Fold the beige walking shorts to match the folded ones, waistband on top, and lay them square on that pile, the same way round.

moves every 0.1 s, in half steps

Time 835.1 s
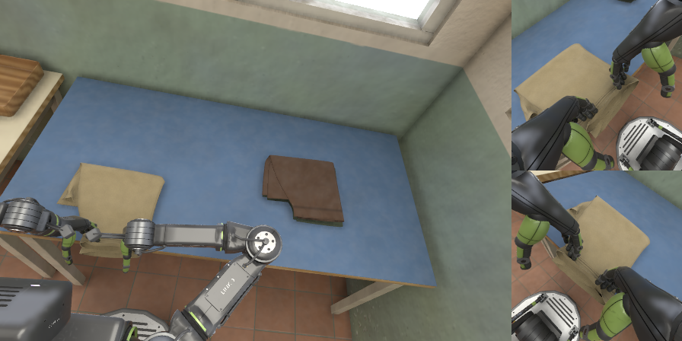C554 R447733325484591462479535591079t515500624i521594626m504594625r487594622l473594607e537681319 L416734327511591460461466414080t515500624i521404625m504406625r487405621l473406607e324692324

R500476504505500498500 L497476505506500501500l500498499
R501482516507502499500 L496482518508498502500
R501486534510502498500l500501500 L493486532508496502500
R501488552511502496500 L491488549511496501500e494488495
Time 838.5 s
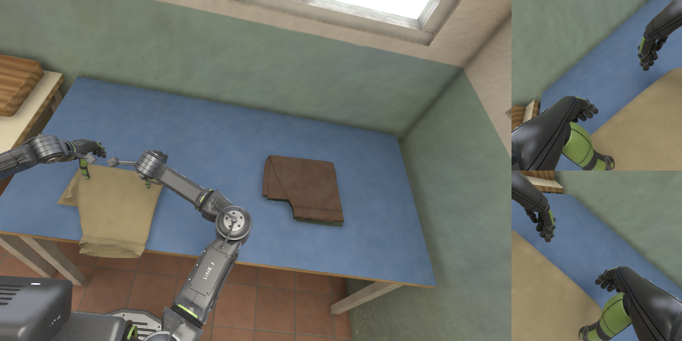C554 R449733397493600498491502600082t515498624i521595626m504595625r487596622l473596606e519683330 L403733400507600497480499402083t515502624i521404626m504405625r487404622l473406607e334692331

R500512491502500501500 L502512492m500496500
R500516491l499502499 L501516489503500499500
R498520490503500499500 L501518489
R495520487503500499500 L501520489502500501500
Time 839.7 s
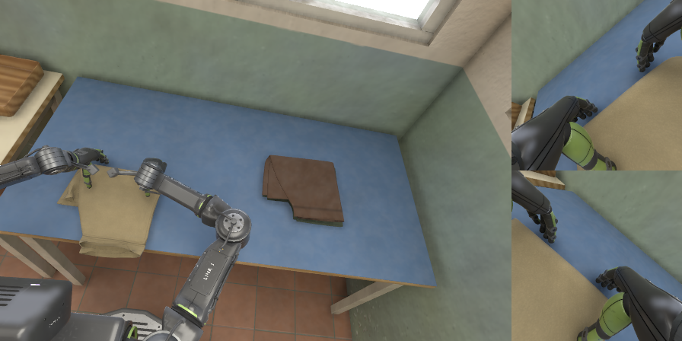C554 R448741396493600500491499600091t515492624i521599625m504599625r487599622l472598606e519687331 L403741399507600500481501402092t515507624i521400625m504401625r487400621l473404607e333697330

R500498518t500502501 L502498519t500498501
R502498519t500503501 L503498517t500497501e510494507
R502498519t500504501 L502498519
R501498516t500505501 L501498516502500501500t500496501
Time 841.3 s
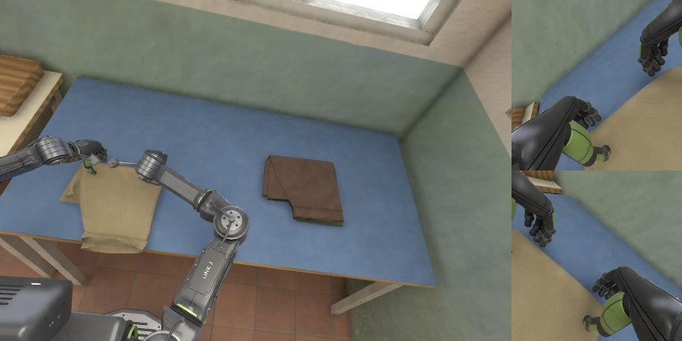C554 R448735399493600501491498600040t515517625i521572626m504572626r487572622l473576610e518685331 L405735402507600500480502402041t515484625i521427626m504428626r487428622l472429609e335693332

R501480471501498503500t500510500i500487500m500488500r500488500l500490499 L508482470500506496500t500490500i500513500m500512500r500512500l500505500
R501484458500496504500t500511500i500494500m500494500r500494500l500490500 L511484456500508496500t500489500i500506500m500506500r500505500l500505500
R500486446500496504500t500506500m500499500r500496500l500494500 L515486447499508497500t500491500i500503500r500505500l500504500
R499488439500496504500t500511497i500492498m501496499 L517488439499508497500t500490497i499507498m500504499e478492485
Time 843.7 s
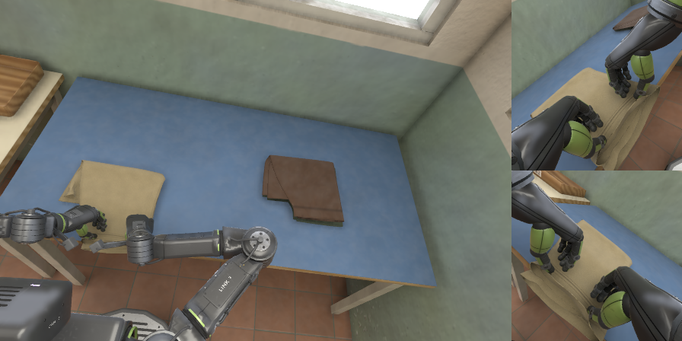C554 R446741342482598500480496598014t515533624i521561626m504561625r487562622l473564609e536689320 L419741344517598496455504411014t515467624i521439626m504439625r487438622l472436609e323699322

R501510498 L501510498
hold
hold
hold
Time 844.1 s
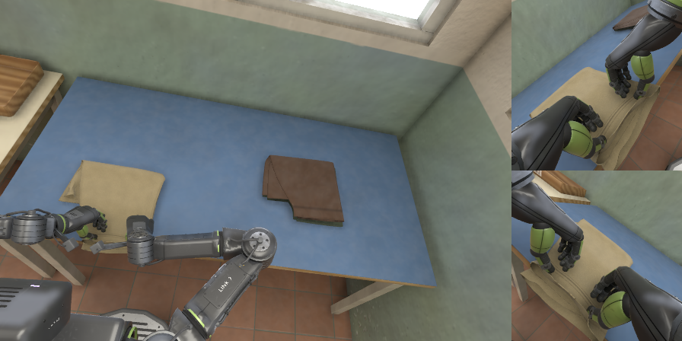C554 R446742342482598500480496598014t515533624i521561626m504561625r487562622l473564609e536690320 L419742344517598496455504411014t515467624i521439626m504439625r487438622l472436609e323700322

R501502507 L502504505
R500504513 L501504512
R501504516m500501501 L501504516
R502502519 L501504521e501494503
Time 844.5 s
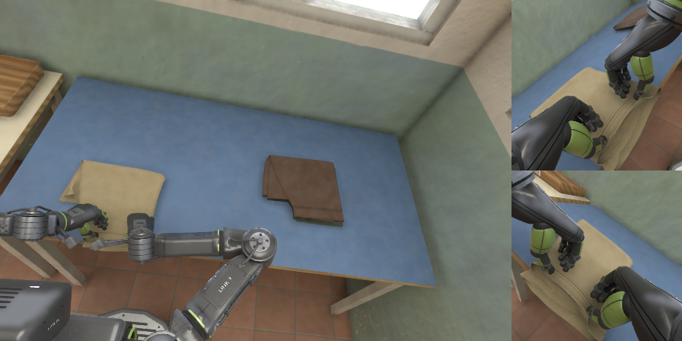C554 R446742344482598500480496598014t516532625i521561626m504560625r487562622l473564609e536690320 L420742346517598496455504411014t516468625i521439626m504439625r487439622l472436609e323700322

R504502520t499500500m500502501 L501504521r500499500
R504504520 L499504520
R501504521 L500504518
R500504518m500503501 L500504518m500499501
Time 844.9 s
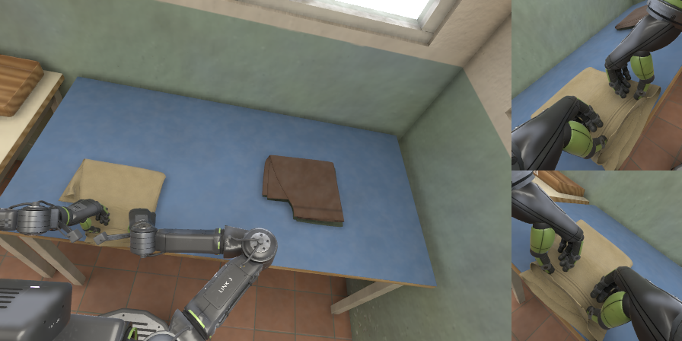C554 R446742348482598500480496598014t516531625i521561626m504560625r487562622l473564609e537690320 L420742350517598496455504411014t516468625i521439626m504439625r487438621l472436609e324699323

R501504512t499501500 Lm500498501
hold
L501504503t498500500
hold
R503504504t498502499
R502504510 L500504509t498499499
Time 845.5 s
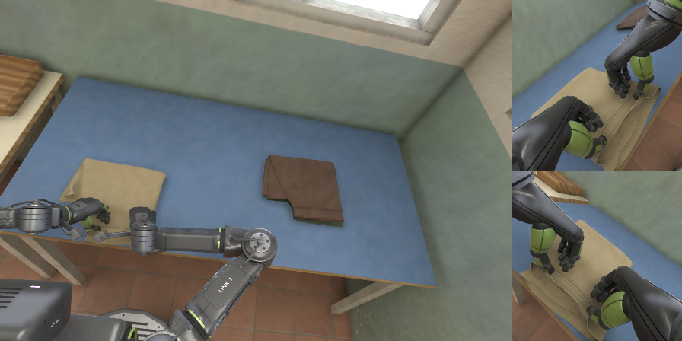C554 R446742349482598500480496598014t515532624i521561626m504561625r487562622l473564609e537690320 L420742351517598496455504411014t515468625i521439626m504439625r487438621l472436609e324699323

R503504517 L500504518
R501502521 L501504521
R501502521 L499504520
R502504519 L499504520
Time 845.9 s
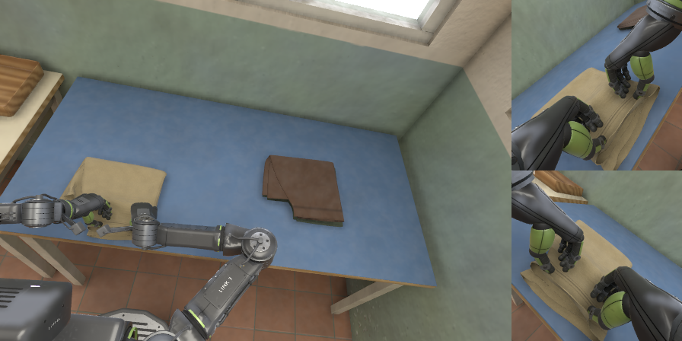C554 R446742353482598500480496598014t514533624i521561626m504561625r487562622l473564609e537690320 L420742355517598496455504411014t515468624i521439626m504439625r487438621l472436609e325699324

R504502520 L499504520t499500501
R503502521e497496501 L501504521m500498500
R503504521m499503501e499496502 L501504521
R502502519t500500501e497500501 L499504520t499499500
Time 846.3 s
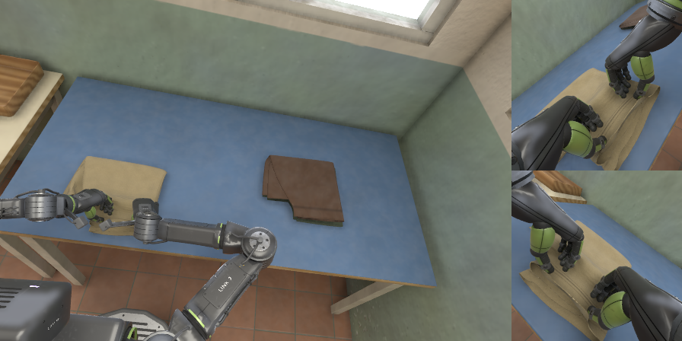C554 R447742357482598500480496598014t514533624i521561626m504562625r487562622l473564609e536689320 L420742359517598496455504411015t515468625i521439626m504438625r487438621l472436609e326699324

R501504521e499498502 L500506518m500498501
Rm500501501e499504502 L500504509m500499501
R502504505 L500504504
hold
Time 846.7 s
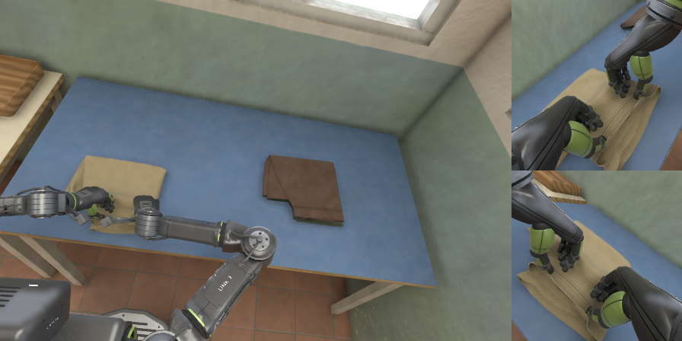C554 R447742359482598500480496598015t515532625i521561626m504562626r487562622l473564609e536689320 L420742361517598496455504411015t515468625i521439626m504438625r487438621l472436609e326698325

Rt500501499 Lm500499500
R502504501t500496499i500505500m501506501r500505500l500504500 Lt500505499i500495500m500494500r500494500l500495500
R502504496t500482499i500517500m501519500r500517500l500513501 L499504497t500519499i500483500m500481500r500480500l501486500
R502504492t500471499i500523500m501526500r500525500l500520501 L496504494t500529499i500477500m501472499r501476500l499480500
R503502490t500469498m501528498r501524499 L495504491t500531499m501472498r501477499l500485500
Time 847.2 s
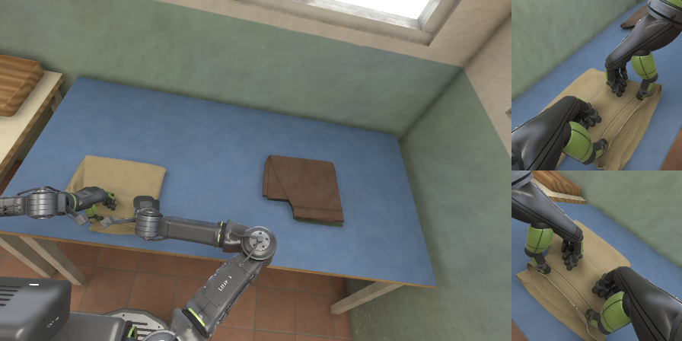C554 R447742359482598501480496598038t515522624i521576626m505576625r487577622l472577610e536689320 L420742361517598496455504411039t515478623i521424626m504423625r488424621l472422610e326698324

R503502490t500472498i500511499m500524497r501517498l501508499 L496504489t500528498m500478498r501479498l501493500
R502504492498502499500t499480498i500506499m500517498r501511498l500505499 L497504492497500501500t499522498r500483498l501496500
R501502494t499497501i500499500m499506500r500499500l500500499 L497504492t500507500i500502500m499495501r499498500l500501500
R501500494t500525502i500488500m499490502r499490501l500498500 L496502494t501477501i500510499m500509502r499509502
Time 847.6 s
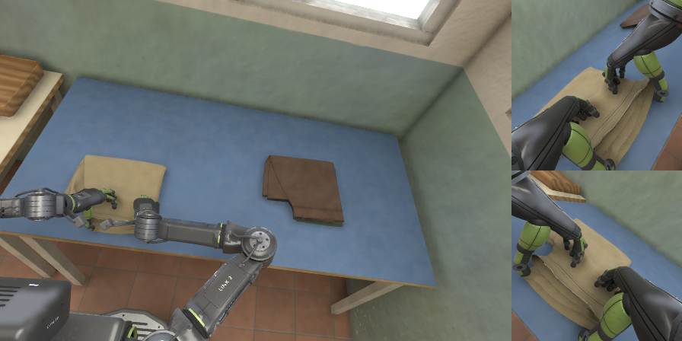C554 R447743357483598500481497598082t515495622i521587625m505596623r488594620l473586609e536689320 L420742359517598496455504411081t515505622i521415626m504402623r489405620l473414610e325698324

R501500494t502544497i499480498m499483501r499488502 L496502494t502457497i499518498m500516501r499512502
R501500494t500504500i500502500m500493502r499496501l500503500 L497502492t503452491i499520497m500518500
R502500492t500498500i500496500m500497501r500496500l500499500 L497502492497500501500t502467491i500516497m500516499r499510500l500505499
R501500489497502501500t500506499i500489499m500492500r500487500l500488500 L497502492t501487496i500511498m500514499r500515500l500511499
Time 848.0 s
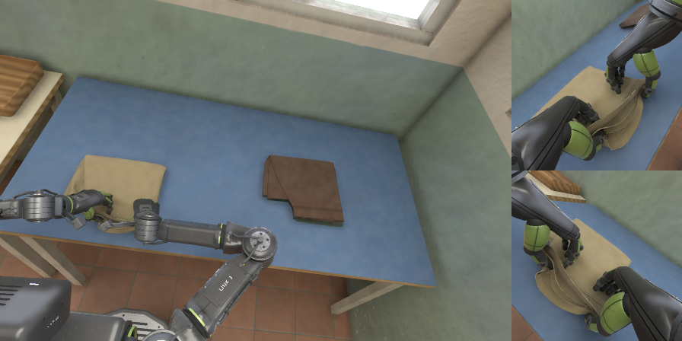C554 R447742356482598500481496598052t515516624i521578625m504587625r487584622l473586610e537689320 L419742358517598496455504411012t518456617i520437623m504421624r488417621l472418610e324699323

R501500489t501519497i500482498 L497500492t499504503i500505500m500510500r500516500l500513500
R502502492t501511499i500491499m500493500 L495500493t498511505i500501501r500514500l500511500
R502502492498502499500t500502500i500496500m500494500r500493500l500494500 L495502491497500501500t498510505i500500501m500502501r500510500l500508500
R502500492t499497501r500493500l500495500 L497502492t499508503m500502501r500507500l500505500
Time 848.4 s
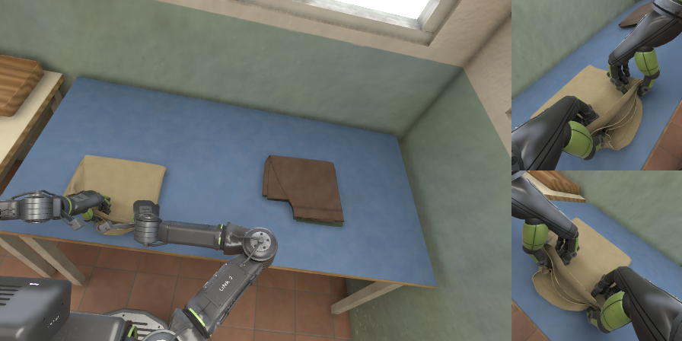C554 R447742355482598500482497598027t516529623i521563624m504579625r487572622l473572610e537689320 L418742357517598495455503411012t516462621i521439624m504430624r488433622l472433609e324698323

R503500490t499497501i500499501r500493500l500495500 L495502491t499507502i500499501l500503500
R503502490m500497500r500494499l500496500 L495502491t499506502r500505499l500502500
R502502492498502499500t500498500r500495499 L495502491l500502500
Ri500499500m500498500r500495499l500498500 Lt499504501
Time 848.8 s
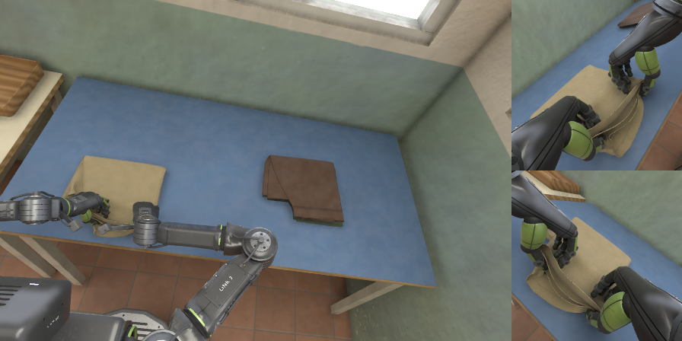C554 R447742354482598500483497598028t516526624i521562625m504575625r488567622l472566610e537689320 L418742356517598495455503411017t516467623i521438625m505432625r488437621l472436609e323698322

Lt499504501r500502500
hold
Rt499499500 Lt499504501
Ri500501500
Lt499504501
Lt499504501i500499500
R502498496t500497501i500505501m499502501r500502500l500504501 L498500499t499508502i500494501m499496501r499495501l500496501
R502492496t500488501i500517502m499509501r500513501l499515501 L498494499t498518502i501483502m499487501r500487501l500487502
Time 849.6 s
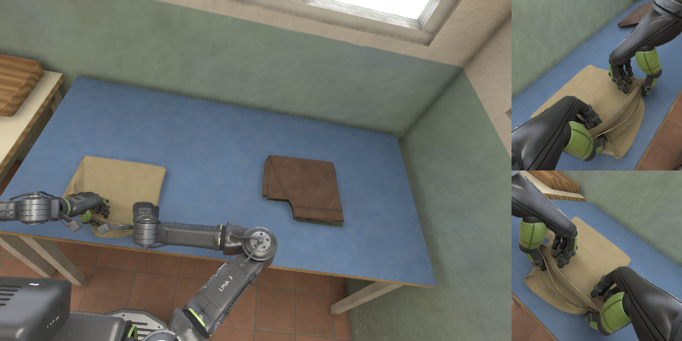C554 R447742354483598500483498599034t515522624i521564625m504576625r487567622l472568610e537689320 L418742356517598494455502411024t516471624i521434625m504430625r487436622l472434610e323698322

R502490496t500482501i500526501m500514501r500520500l500523499 L498492499t498526501i500475501m500481501r500475500l500475500
R501490498t500484500i500522500m500513500l499520498 L499492497t499523500i500479500m500482500l500479499
R500492500497500501500r500513499l501512498 L501492498497500501500t500517499i500488499r500487499l502488498
R501494498494500499500i500505499 L501494498495500502500t500506499m500496499r500492499l501494498
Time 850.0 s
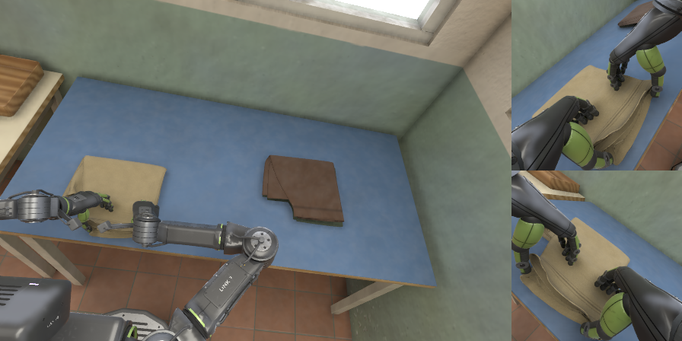C554 R448741353483598498483499599070t515504625i521589626m504590626r487588622l472591609e537688320 L418741356516598493455501411072t515498624i521411626m504410626r488413622l473411609e323697322

R501496498492500498500 L500496500492500503500t500501500
R501496498491500500500 L499496497492500503500r500497500
R500496500491500500500r500501500 L499494497493498501500
R501494498492500498500 L501494498493498501500
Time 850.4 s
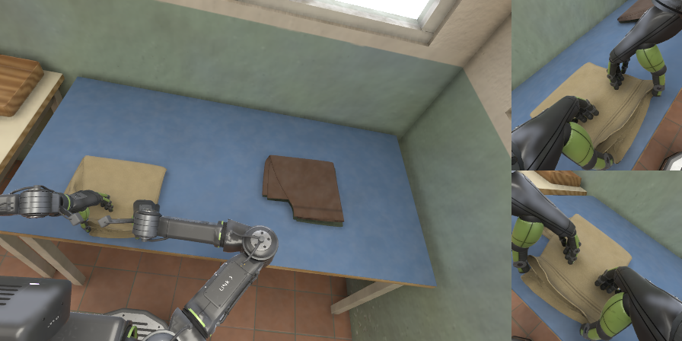C554 R448740353483598491483506598072t515503625i521591625m504591626r487591622l473590609e536687320 L417740355515598487456495410072t515497625i521410626m504410625r487409622l472408608e324696323

R499494497492500498500 L501494498492500503500
R500494500491498500500 L501496498492500503500
R500496500493498501500 L500496500493498501500
R501496498494500499500 L500494500493498501500
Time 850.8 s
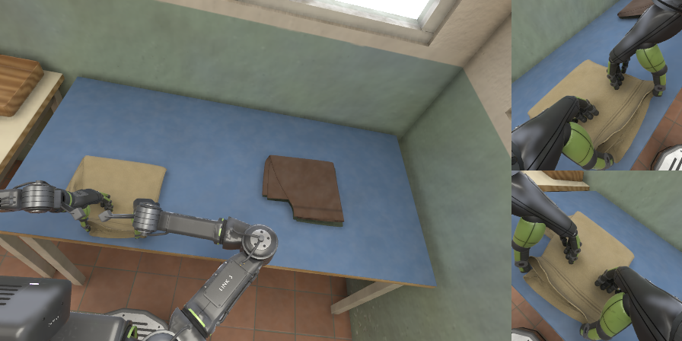C554 R448739353484597485482512598072t515503625i521591625m504591626r487591622l473590609e536686320 L417739355513597481456489411072t515497625i521410626m504410625r487409622l472408608e325695324

R501496498492500498500 L499494497492500503500
R501494498492500498500 L499496497492500503500
R501494498492500498500 L501496498493498501500
R500494500491500500500 L501494498493498501500
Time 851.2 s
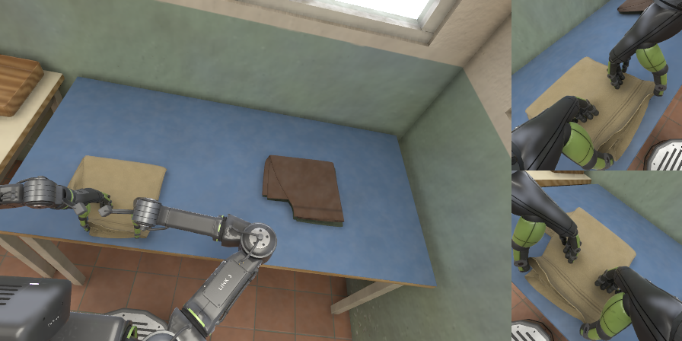C554 R448739353485596478483519597072t515503625i521591625m504591626r487591622l473590609e535685321 L417739355512596475457482411072t515497625i521410626m504410625r487409622l472408608e326695325

R500494500491500500500 L500494500492500503500
R501494498494500499500 L500494500492500503500
R501496498496500500500
L501496498
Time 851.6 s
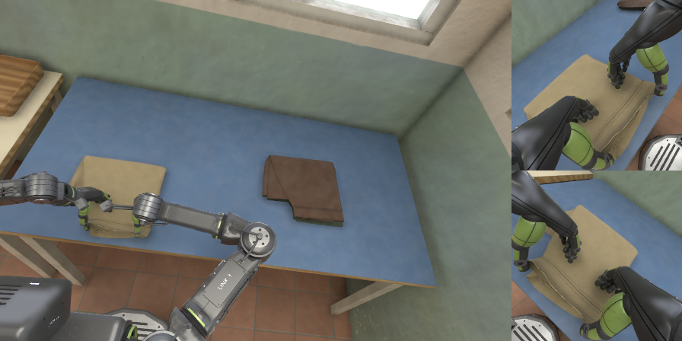C554 R448738353485595474483523596072t515503625i521591625m504591626r487591622l473590609e535684321 L417738355511595471458478412072t515497625i521410626m504410625r487409622l472408608e328694326

hold
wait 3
R500492496 L500492496
R499484493 L499486493
R499478488 L499480488
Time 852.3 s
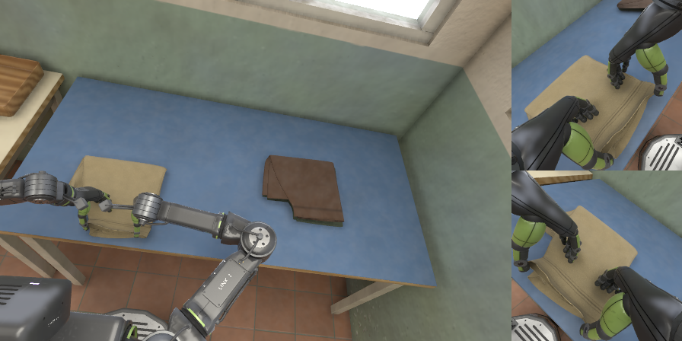C554 R448736352485595474483523596072t515503625i521591625m504591626r487591622l473590609e535684321 L417737354511595471458478412072t515497625i521410626m504410625r487409622l472408608e327693326

R498478486 L498476486
R498478481 L498476481
R498478477 L499480475
R499482470 L500484469
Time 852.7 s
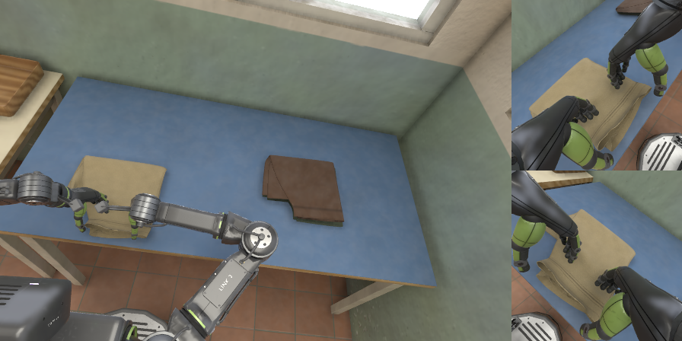C554 R447732349485595474483523596072t515503625i521591625m504591626r487591622l473590609e535681321 L417732350511595471458478412072t515497625i521410626m504410625r487409622l472408608e327691326

R500488464 L500488464
R499490462 L499492462
R498494463 L499494462
R498502468 L498502468
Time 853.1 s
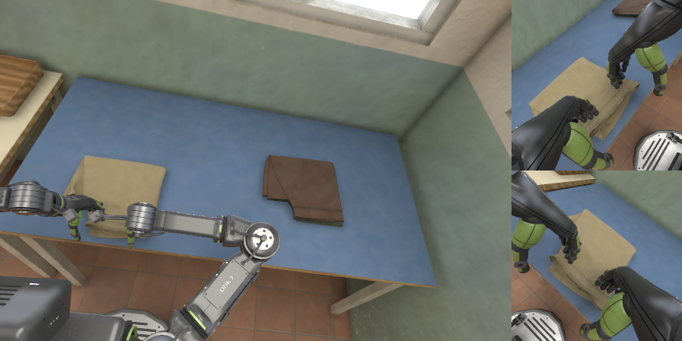C554 R447730341485595474483523596072t515503625i521591625m504591626r487591622l473590609e536680320 L416730342511595471458478412072t515497625i521410626m504410625r487409622l472408608e325690324

R499510475 L497510474
R500522482 L499522479
R502530487 L501530485
R500530491 L500528491
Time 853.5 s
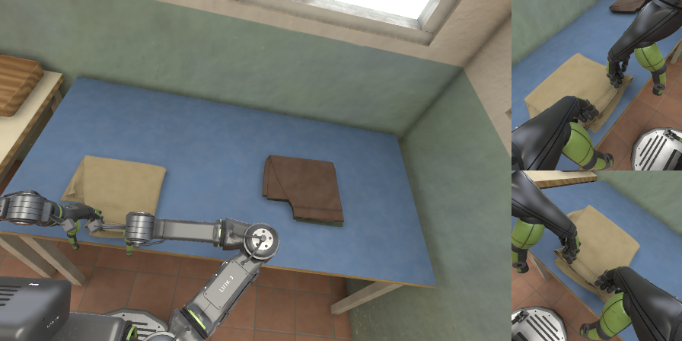C554 R447735337485595474483523596072t515503625i521591625m504591626r487591622l473590609e536682320 L416735338511595471458478412072t515497625i521410626m504410625r487409622l472408608e324693324

R500524496 L501522494
R500518496 L500518496
R501514498 L501514498
L500508500
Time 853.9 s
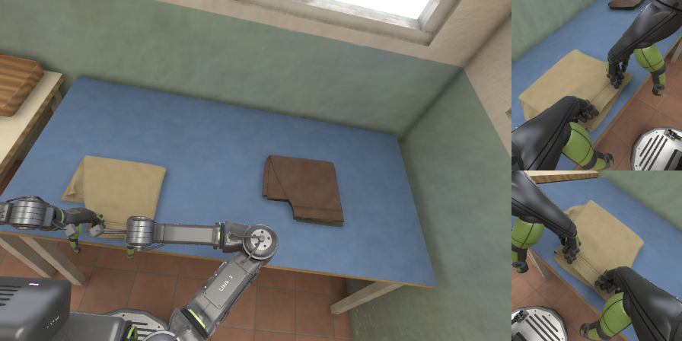C554 R447739336485595474483523596072t515503625i521590625m504590625r487590622l473590609e536685320 L416739338511595471458479412072t515497625i521410626m504410625r488410621l472408608e324695323

hold
R501504503 L500504504
R502504510 L501504512
R502502514m500501500r500502500 L501504516m500498501
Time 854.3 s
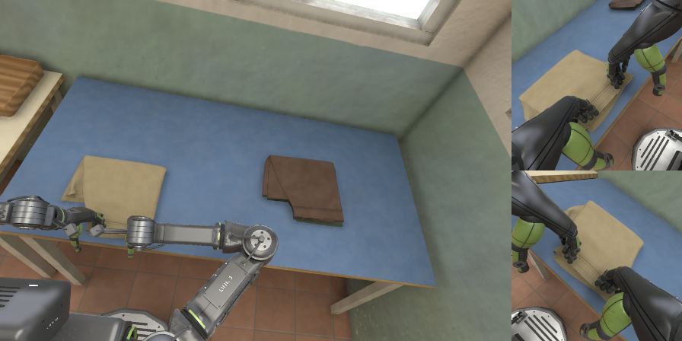C554 R447739337485596475483523596071t515503625i521590625m504589625r488589622l473590609e536685320 L416739339511595472458479412071t515497625i521410626m504411625r488411621l472408608e324695323

R501502516 L501504516r499497500
R500502513m500502500r500503500 L501504516m499497501r499496500
R500502513 L500504518m499496501
R502502514m499503500r499504500 L498504517
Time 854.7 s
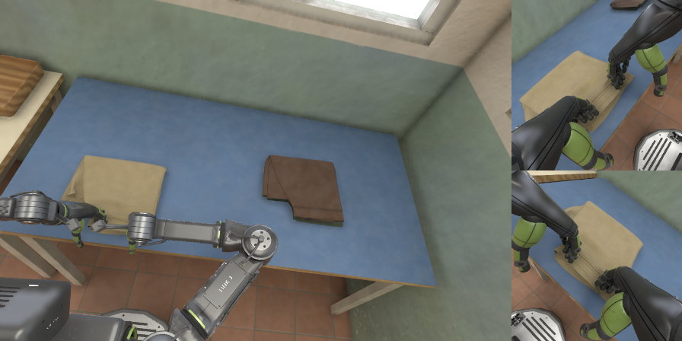C554 R447739340485596475483523596071t515503625i521590625m504589625r488589621l473590609e536685321 L416739342511595472458479412071t515497625i521410626m504412625r488411621l472408608e325695324

R502502514 L499504515m499495501r498496500
L500504509r498496500
Rm500503500 Lm500495500
Lm500495500r499496501
R500502500498500499500r500504500 Lm500495500
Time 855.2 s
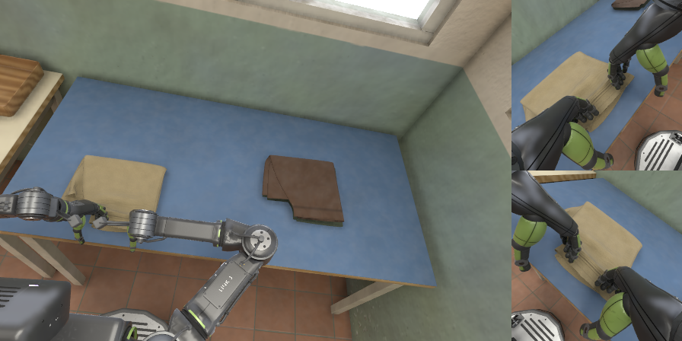C554 R447739342485596475483523596072t515503625i521590625m504590625r487590621l473590609e536686321 L416739344511595472457479412072t515497625i521410626m504410625r487409621l472408608e325696324

Lm500495500
Rt500504500i500495500m500496501r500496500l500495500 L500504500t500496500i500504500m500503500r500503500l500505501
R502494501l500495500 L500496500m500504500r500504500
R500486500t500504500i500495500m500495500r500495500l500497500 L500488500t500496500i500504500m500505500r500504500l500505501
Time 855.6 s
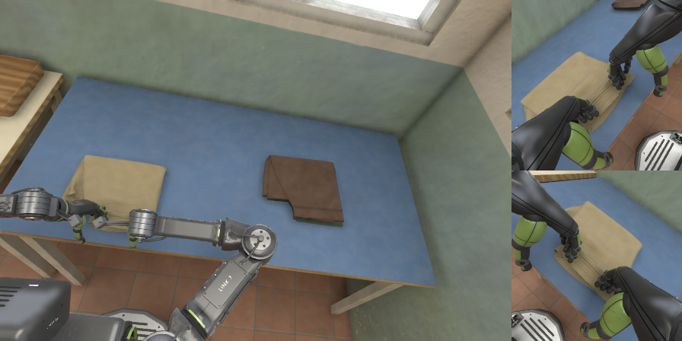C554 R447739342485595474483523596066t515506625i521587625m504588626r488588621l473584611e535685321 L416739345511595472458479412067t515494625i521413626m504412625r487411622l473412609e325695324

R500476500t500504500i500497500m500496500r500496500l499502499 L500478500t500496500i500504500m500505500r500505500l500502500
R501470498t500509500i500495500r500494500l499500498 L501470498
R501468498t500502500i500499500r500498500l499504498 L499468497500498500500t500496500m500501500r500506500l500504500
R499472502503500499500t500510499i500494499m500496499r500494500l499497498 L499470502t501485499i500507500m500504500r500506500l500505500
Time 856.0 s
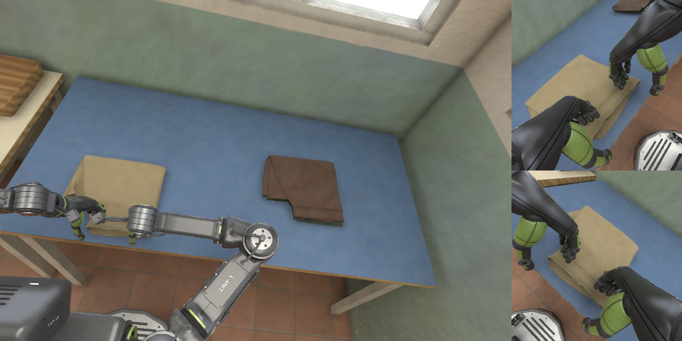C554 R447734342485595474483524596056t515513625i521582625m504584625r488582621l473583610e536682320 L416734345511595471458478412059t515491625i521417626m504416625r487417622l473415609e325693325

R498476521505502498500t500498500i500501500m500499500r500501500l499503499 L496476521504496502500t500496500i500502500m500502500r500505500l500505500
R499478542505502498500m500501500r500502500 L491480540506492505500t500503500i500499500m500499500r500497500l500496500
R501482561506502496500l500503500 L486482560506490505500i500496500m500498500l500496500
R501484574506502496500m500501500 L482482576507492504500l500496500
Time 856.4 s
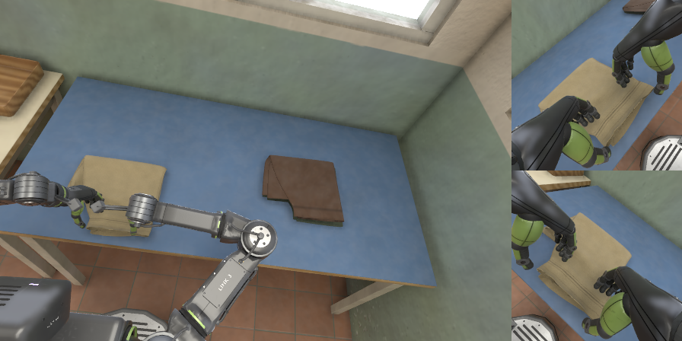C554 R447729351487597478484520597057t515511625i521583625m504583625r488583621l472585609e533680322 L415729353510596475463480409056t515488625i521418626m504417625r487418622l472415609e327690326

R499486582506502496500 L479486583507492504500
R499488587508502497500 L478490585507490504500e511492510
R501492583508502497500 L480492581509490504500e510494512
R502496577508502497500 L481496575510492503500e513498511
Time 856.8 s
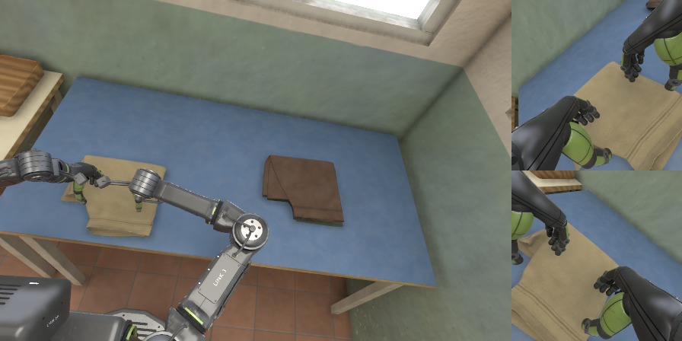C554 R447727371489598482486516598058t515511625i521583625m504583625r488584621l472585609e528680325 L410727373509598481470484406058t515490625i521417626m504417625r487416622l472414609e329689328

R500500572508502497500 L481500569510492503500e513500509
R501502570508504497500 L481502569509492504500e514502512
R502506568508504497500 L481504569507492504500e518502513
R501510570508504497500 L481508569508492502500e518504513
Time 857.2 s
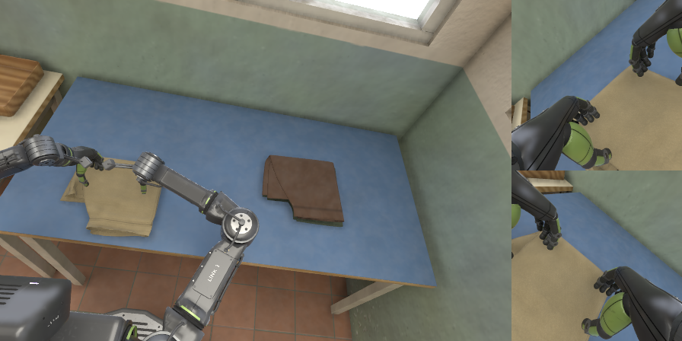C554 R448728387491599487489511599058t515511625i521583625m504583625r488584621l472585609e522681329 L406728389508599486476489404058t515490625i521417626m504417625r487416622l472414609e333689330

R502512568508504497500 L482510567510492503500
R501512561510504498500 L483512561510492503500
R501510552508504497500 L486512551508494502500
R500510545506502496500 L487512545505496503500
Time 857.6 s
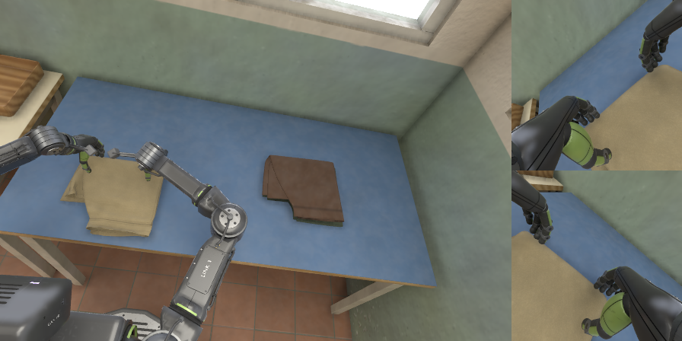C554 R448731401493599493492507599058t515511625i521583625m504583625r488584621l472585609e515683332 L402731403507599493481494402058t515490625i521417626m504417625r487416622l472414609e336691333

R502510537505502498500 L491508536505496503500
R502508528504502500500 L494506526
R501502512 L498502513
R502498501 L499498502503498499500
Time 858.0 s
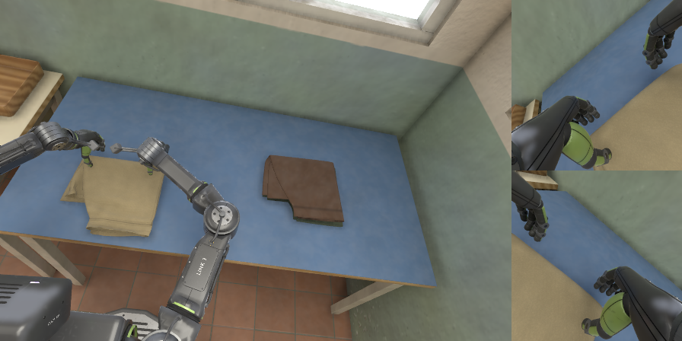C554 R448733408493600495493504600058t515511625i521583625m504583625r488584621l472585609e511684334 L400733410506600495483496402058t515490625i521417626m504417625r487416622l472414609e339692334

hold
R501498498
hold
R500502500 L502502501
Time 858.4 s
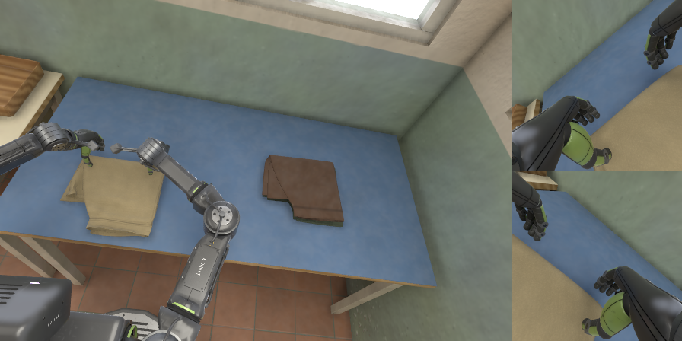C554 R448733408493600496493504600058t515511625i521583625m504583625r488584621l472585609e511684334 L400733410506600496484497401058t515490625i521417626m504417625r487416622l472414609e339692334

R502504501 L503506504
R501508503 L503508504
R501512503 L501510503
R499516502 L501514503
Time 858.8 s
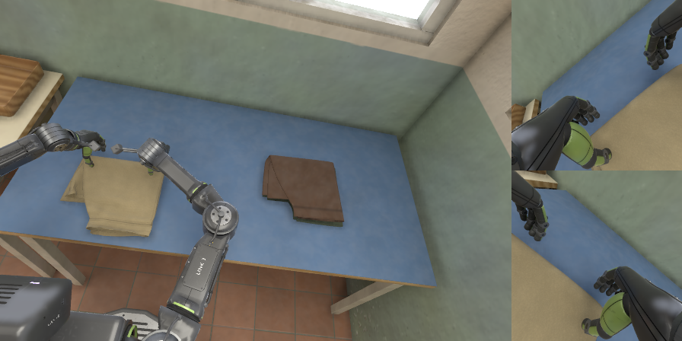C554 R448735409493600496493504600058t515511625i521583625m504583625r488584621l472585609e511686334 L400735411506600496484497401058t515490625i521417626m504417625r487416622l472414609e340693334

R499516502 L503516504
R500516500 L502518501
R501518498 L501518498
R502516496 L502516496
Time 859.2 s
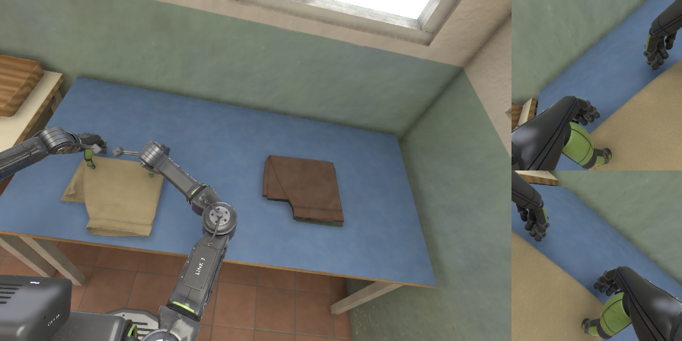C554 R448740409493600496493504600058t515511625i521583625m504583625r488584621l472585609e510688334 L401740412506600496484497401058t515490625i521417626m504417625r487416622l472414609e340695335

R502512496 L502512496
R502510496 L500508496e500500500
R500508496 L500506496e500498500
hold
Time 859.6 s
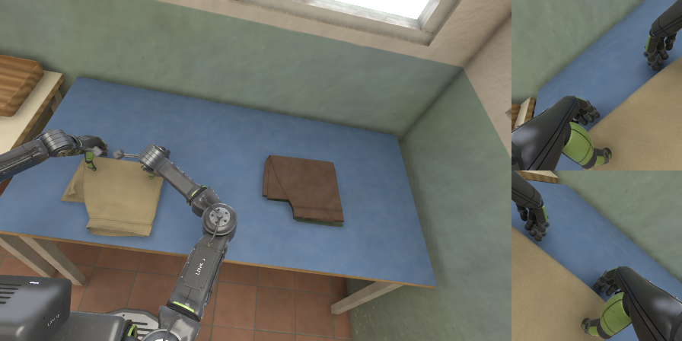C554 R448742409493600496493504600057t515511625i521583625m504583625r488584621l472585609e510689334 L401742411507600496484497401057t515489624i521417626m504417625r487416622l472414609e340696334

Rt499499500 L502504496
hold
Rt499498500 Lt500502500
Rt500498500
hold
R502502496498500499500t500504500i500495500m500495500r500495500l500495500 L500502496497500501500t500495500i500505500m500505500r500505500l500504500
R501504494496500500500 L500504496495500502500
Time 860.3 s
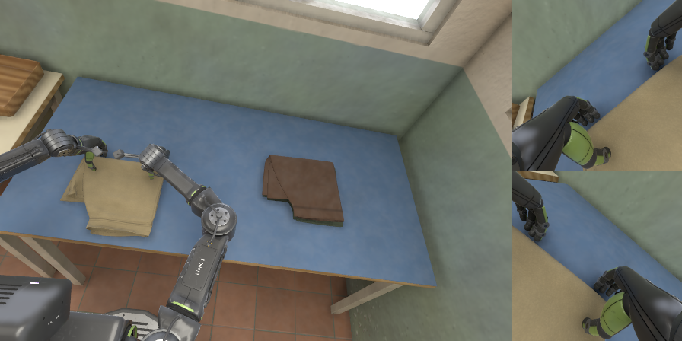C554 R448742409493600494493505600053t515513624i521581625m504581625r488581621l472582609e510689334 L401742411506600494484495401052t515487624i521419626m504419625r487419622l472417610e340696335

R501504494496500500500t500504500i500495500m500495500r500495500l500495500 L501504494495502502500m500505500r500505500l500504500
R501502494496500498500t500504500i500495500m500495500r500495500l500495500 L499502493t500496500i500505500m500505500r500505500l500504500
R502502492t500504500i500495500m500495500r500495500l500494500 L499502493497500501500t501496500i500505500m500505500r500505500
R502502492498500499500t500504500i500495500m500495500r500495500l500495500 L499502493t500496500i500506500m500505500r500505500l500504500
